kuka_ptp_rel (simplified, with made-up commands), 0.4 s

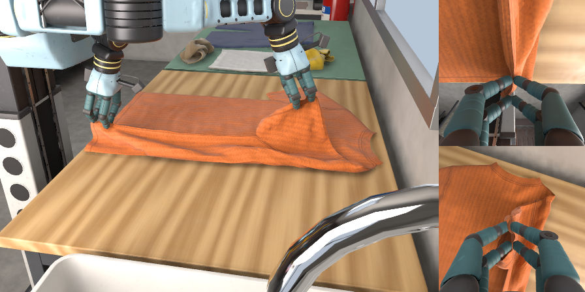R joints 92 17 -97 69 -98 68 -54, 629 -49 968, 33 11 -94, 31 -95 0, 0, tips 19 -9 128, 19 5 127, -19 8 129, -19 -7 128. L joints 87 -7 -102 113 -84 74 27, 158 -97 904, -24 1 -97, -2 -100 0, 0, tips 18 10 129, 19 -7 128, -19 -5 127, -19 5 127. Torso joints 704. Base. Camera 611 -975 1335, -16 87 -47, 98 18 -1

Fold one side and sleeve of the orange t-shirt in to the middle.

R: PTP_REL {A1 -2.93, A2 -5.82, A3 0.15, A4 -7.78, A5 1.43, A6 -0.98, A7 -6.46}
L: PTP_REL {A1 0.03, A2 1.47, A3 -1.65, A4 2.11, A5 -1.83, A6 -0.98, A7 0.86}
